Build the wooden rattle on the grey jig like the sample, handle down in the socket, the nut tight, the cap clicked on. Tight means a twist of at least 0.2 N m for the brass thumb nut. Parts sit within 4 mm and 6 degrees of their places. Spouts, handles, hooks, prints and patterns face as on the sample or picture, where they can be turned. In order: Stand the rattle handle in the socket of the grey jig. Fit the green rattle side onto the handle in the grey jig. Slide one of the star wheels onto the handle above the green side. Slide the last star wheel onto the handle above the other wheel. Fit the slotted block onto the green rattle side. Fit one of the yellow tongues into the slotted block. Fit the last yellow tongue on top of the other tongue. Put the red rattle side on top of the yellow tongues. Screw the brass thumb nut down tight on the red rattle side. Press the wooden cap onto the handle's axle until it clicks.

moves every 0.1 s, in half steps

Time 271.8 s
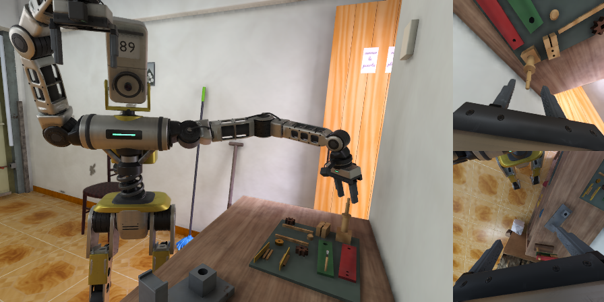C509 R416475396501600500599499516110e362455428 L611570449533594510472500596037e538511490

L510538498500510500500
L506536499
L502532499
L500528500
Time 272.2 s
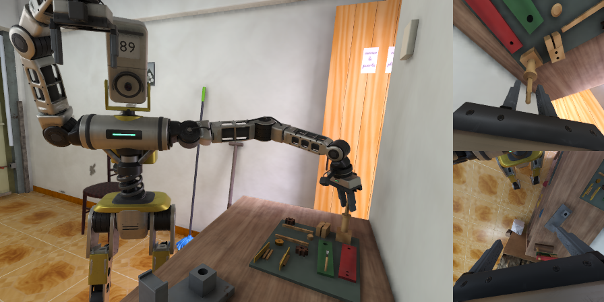C509 R416475396501600500599500516110e362455428 L613578449533594508476500597032e539514489

L500516500
hold
hold
L500500500500500500468
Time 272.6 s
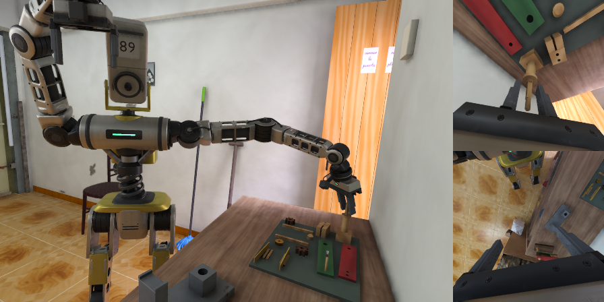C509 R416475396501600500599500516110e362455428 L613580449533594508476500597032e539515489

hold
hold
hold
L498496501
